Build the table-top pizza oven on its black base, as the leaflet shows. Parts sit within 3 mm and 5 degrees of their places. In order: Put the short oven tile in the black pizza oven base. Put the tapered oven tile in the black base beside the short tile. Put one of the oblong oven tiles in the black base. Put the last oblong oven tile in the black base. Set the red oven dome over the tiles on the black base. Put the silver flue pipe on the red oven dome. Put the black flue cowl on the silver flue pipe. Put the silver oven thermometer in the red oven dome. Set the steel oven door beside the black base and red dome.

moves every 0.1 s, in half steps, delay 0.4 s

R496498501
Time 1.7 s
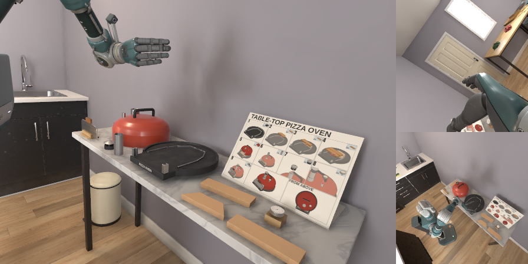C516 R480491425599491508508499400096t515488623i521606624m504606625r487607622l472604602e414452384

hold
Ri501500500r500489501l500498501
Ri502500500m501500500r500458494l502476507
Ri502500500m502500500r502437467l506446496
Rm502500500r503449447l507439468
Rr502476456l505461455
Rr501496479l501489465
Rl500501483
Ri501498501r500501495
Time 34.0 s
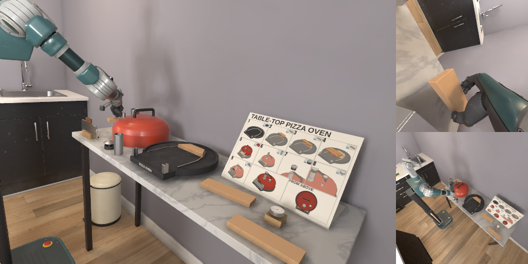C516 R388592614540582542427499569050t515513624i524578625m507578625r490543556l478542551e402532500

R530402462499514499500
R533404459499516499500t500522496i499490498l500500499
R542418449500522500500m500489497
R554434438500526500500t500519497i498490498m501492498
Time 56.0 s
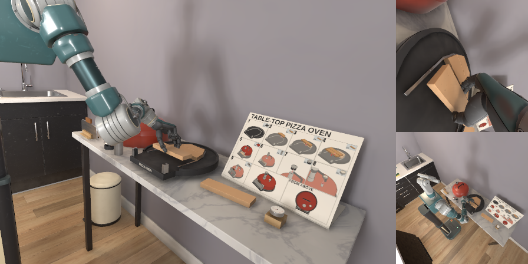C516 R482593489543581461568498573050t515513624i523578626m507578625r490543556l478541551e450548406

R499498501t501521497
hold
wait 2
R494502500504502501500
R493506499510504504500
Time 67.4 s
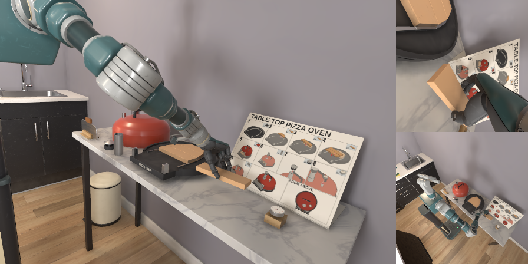C516 R534592437544584467559501581051t516514625i524580626m506579626r490541558l478541552e469513365

R453486530t500526494m499485496
R429480545500504497500t500526495i499490499
R415474554t500524495i499491499m499486496
R408476561500504500500
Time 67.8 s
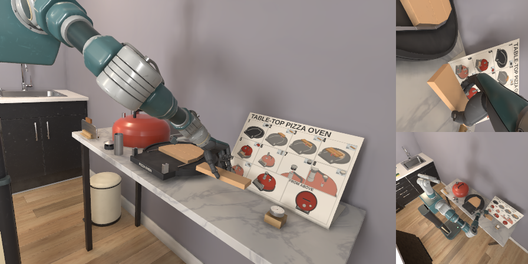C516 R533592438544583467559501581050t516514624i524579625m507579626r490543556l478542551e469513366

R407480562500506500500t500522496i499492499m499487497e490542535
R405488564501506499500e486550542
R404494562500506497500t499521496m500488497e479558550
R404498562e475562557
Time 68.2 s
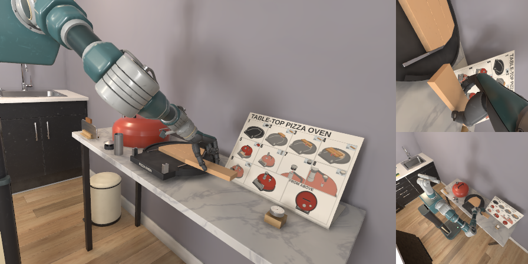C516 R518588448544583466561500579050t516514624i523579625m507579626r490543556l478542551e467520369

R404500565500504500500e470560561
R404500562500506500500e467556566
R407502559501506499500
R422508552501504499500
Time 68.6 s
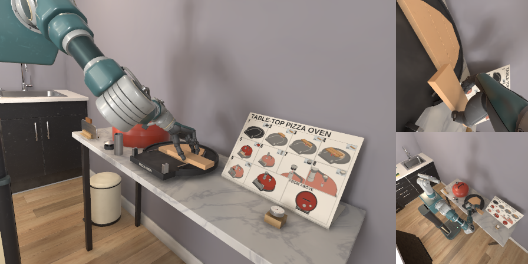C516 R498587461543583464565499576050t516514624i523579625m507579626r490543556l478542551e462532380

R441516540t499522496m499487497
R466524520499502499500
R487530504
R497520500500500500500
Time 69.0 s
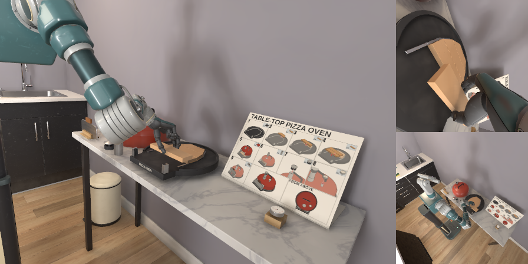C516 R480587473542583463567499574050t516514624i523579625m507579626r490543556l478542551e456541391

R497506500
hold
hold
hold
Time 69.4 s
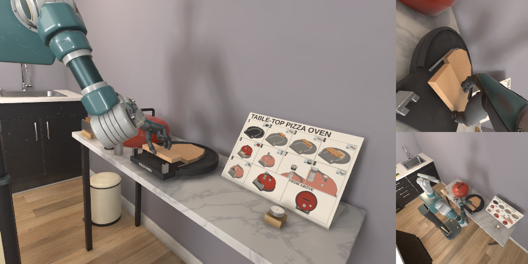C516 R472593478543582462568499573050t516514624i523579625m507579626r490543556l478542551e451547397

R497502497504500504500
R497508497507500507500
R497510497
R496510499501500501500
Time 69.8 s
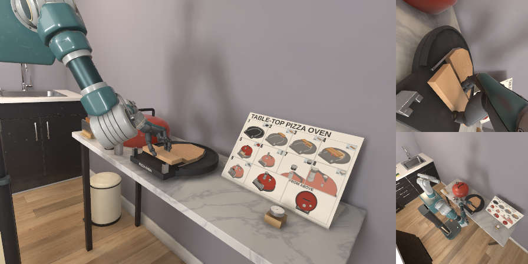C516 R472593479542582462568499573050t516514624i523579625m507579626r490543556l478542551e451547397

R497508500
R500504500
R500504500497500497500
R497504500496500496500
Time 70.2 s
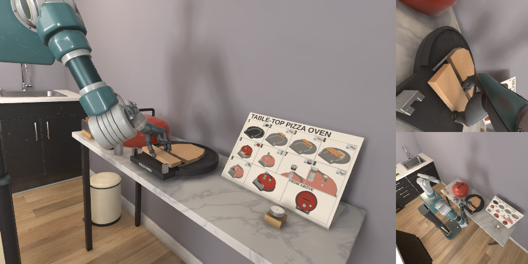C516 R472596478540585465568499573050t515514624i523579625m507579626r490543556l478542551e450547395

R496504501497500494500
R496502501499500496500
R494500500499500499500
R496500501499500499500
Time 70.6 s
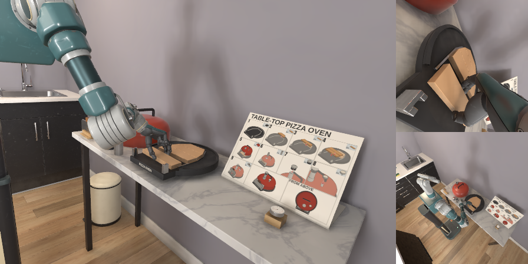C516 R472598478540584464568499573050t515514624i523579625m507579626r490543556l478542551e450547396

hold
R497498500
R496500499t501516498i500494500m500490498
Rt500506500i500498500m500496500
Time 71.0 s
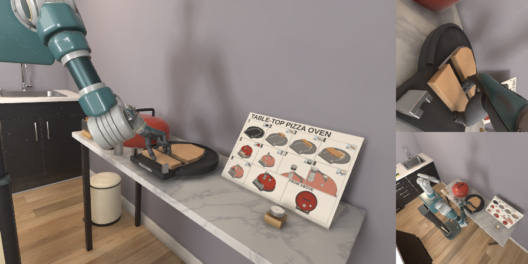C516 R472598478542583463568499573050t515514624i523579625m507579626r490543556l478542551e449547396

Rt500499500i500501500m500501500
R497500500t500499500i500501500m500501500
Rt500499500i500502500m500502500
Rt500498500i500502500m500502500
Rt500495500i500506500m500505500r500499501l500499501
Rt501496500i500507500r500500503l500500503
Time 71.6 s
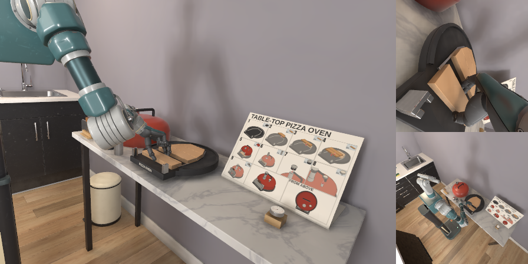C516 R472598478542582463568498573053t514512625i523581625m507581626r490543556l478542551e449547397

Rm500503499r500499504l500499504
Rt501500500r500498507l501498506
Ri501500500
Ri501499500r500499505l500500502
Ri500498500m500499500l500500502
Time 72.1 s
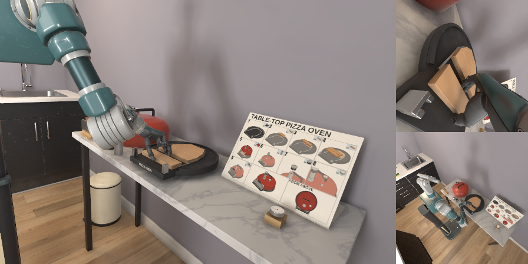C516 R472598478542583463568498573062t514508625i523586625m507585626r490542557l478541552e449547397

Ri500498500
Ri500498500
R496496499506500494500e504496493
R494494497513500487500e501496484
